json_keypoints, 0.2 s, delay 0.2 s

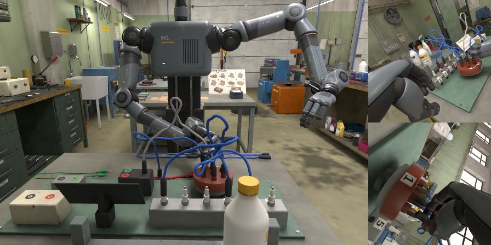R 522 108 140, 95 -31 -10, 31 95 5, 5, tips 16 36 123, 25 60 125, 6 56 125, -14 43 56. L 418 470 223, 17 -38 -91, -83 44 -34, 24, tips 17 -26 123, 25 -67 125, 6 -67 125, -13 -40 67. Base. Camera 1281 106 473, -96 -8 -28, -8 100 -1
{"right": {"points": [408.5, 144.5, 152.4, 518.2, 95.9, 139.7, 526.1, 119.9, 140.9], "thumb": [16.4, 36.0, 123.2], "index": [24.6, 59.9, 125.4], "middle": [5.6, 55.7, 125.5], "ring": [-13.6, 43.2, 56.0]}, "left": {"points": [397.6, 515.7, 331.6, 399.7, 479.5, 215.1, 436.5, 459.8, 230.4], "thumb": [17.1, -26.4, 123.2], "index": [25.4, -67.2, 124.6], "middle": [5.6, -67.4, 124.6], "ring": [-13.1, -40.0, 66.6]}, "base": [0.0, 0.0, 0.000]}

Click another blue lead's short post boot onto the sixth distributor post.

{"right": {"points": [408.9, 144.9, 142.8, 519.5, 98.8, 130.3, 525.7, 117.8, 131.2], "thumb": [21.4, 71.0, 106.1], "index": [22.7, 39.2, 117.1], "middle": [5.6, 37.1, 115.1], "ring": [-13.5, 43.2, 55.9]}, "left": {"points": [397.3, 515.6, 331.8, 399.5, 479.4, 215.3, 436.3, 459.7, 230.5], "thumb": [17.2, -26.3, 123.2], "index": [25.2, -66.6, 124.4], "middle": [5.6, -67.1, 124.2], "ring": [-13.4, -39.8, 66.5]}}
